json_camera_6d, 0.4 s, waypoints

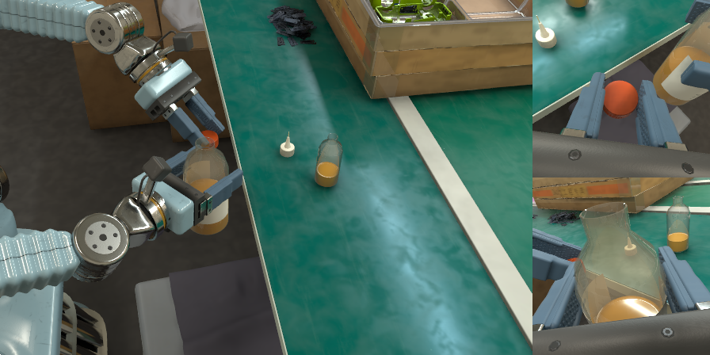R -78 -15 873, 61 -47 64, 78 46 -42, 71. L -97 -70 951, 64 75 14, -53 57 -62, 33. Camera 1435, 4 -72 -69
{"right": {"position": [-0.078, -0.015, 0.873], "rotation": [0.099, -0.756, -0.647, 0.784, 0.459, -0.418], "gripper": 0.071}, "left": {"position": [-0.097, -0.070, 0.951], "rotation": [0.548, -0.328, -0.770, -0.534, 0.571, -0.623], "gripper": 0.033}}

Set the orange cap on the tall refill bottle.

{"right": {"position": [-0.115, 0.010, 0.967], "rotation": [0.099, -0.758, -0.644, 0.792, 0.452, -0.411], "gripper": 0.057}, "left": {"position": [-0.166, -0.091, 0.986], "rotation": [0.551, -0.330, -0.766, -0.536, 0.564, -0.628], "gripper": 0.028}}
